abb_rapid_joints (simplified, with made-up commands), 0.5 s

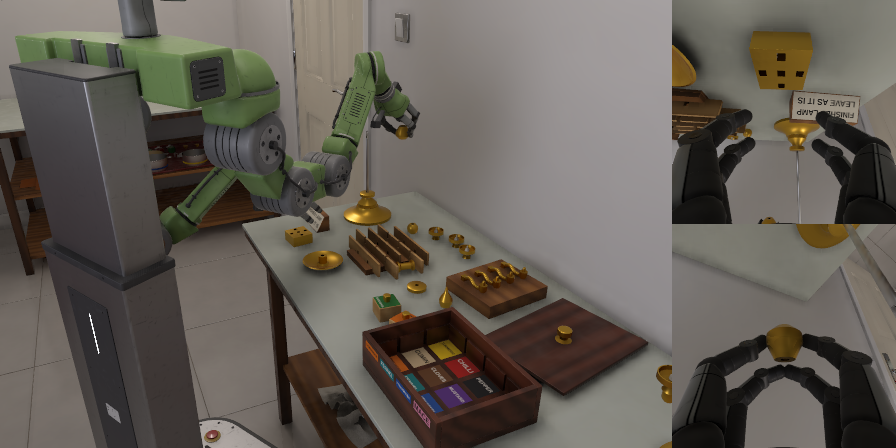R joints -9 39 31 67 32 -117 -44, 756 -120 1063, 68 -2 -74, 2 100 0, 33, tips 18 -24 146, 18 26 146, -18 6 141, -18 -5 141. L joints -22 -21 34 117 34 -105 -58, 488 28 870, 62 -27 -74, 39 92 0, 71, tips 18 43 147, 18 -44 146, -18 -43 147, -18 42 146. Torso joints 616. Base. Camera -603 -954 1495, 71 57 -42, 62 -79 -2
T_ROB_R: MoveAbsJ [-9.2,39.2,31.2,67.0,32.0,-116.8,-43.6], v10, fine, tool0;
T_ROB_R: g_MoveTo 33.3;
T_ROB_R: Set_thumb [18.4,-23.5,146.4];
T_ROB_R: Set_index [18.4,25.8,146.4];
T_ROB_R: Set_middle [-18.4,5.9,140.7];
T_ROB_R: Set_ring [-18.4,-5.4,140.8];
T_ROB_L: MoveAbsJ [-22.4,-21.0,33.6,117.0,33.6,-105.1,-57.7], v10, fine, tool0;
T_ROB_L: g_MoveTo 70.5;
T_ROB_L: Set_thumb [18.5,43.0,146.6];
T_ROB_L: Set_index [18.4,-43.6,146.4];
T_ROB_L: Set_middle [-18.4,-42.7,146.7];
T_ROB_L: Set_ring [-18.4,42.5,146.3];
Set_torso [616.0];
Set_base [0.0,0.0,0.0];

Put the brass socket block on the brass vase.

T_ROB_R: MoveAbsJ [-19.8,42.0,32.7,67.5,30.5,-126.4,-32.1], v300, fine, tool0;
T_ROB_R: g_MoveTo 18.6;
T_ROB_R: Set_thumb [18.4,-1.6,138.2];
T_ROB_R: Set_index [18.4,-5.7,134.1];
T_ROB_R: Set_middle [-18.4,-4.0,136.0];
T_ROB_R: Set_ring [-18.4,4.4,136.1];
T_ROB_L: MoveAbsJ [-22.9,-24.8,32.0,118.9,31.9,-101.1,-59.3], v60, fine, tool0;
T_ROB_L: g_MoveTo 69.6;
T_ROB_L: Set_thumb [18.7,43.0,146.4];
T_ROB_L: Set_index [18.4,-43.1,146.3];
T_ROB_L: Set_middle [-18.4,-43.0,146.7];
T_ROB_L: Set_ring [-18.4,42.4,146.4];
Set_torso [614.6];
Set_base [0.1,0.2,0.0];
